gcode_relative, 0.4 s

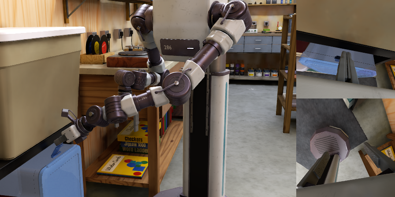R 170 -257 682, 0 0 -100, 0 -100 0, 104. L 531 -313 702, 27 -80 -54, -95 -32 0, 0. Camera 1311 697 1168, -79 -57 -23, -58 81 -2

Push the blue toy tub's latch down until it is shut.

T2 G91 G1 X-5.2 Y16.2 Z-18.5 A0.0 B0.0 C0.0 S0.4
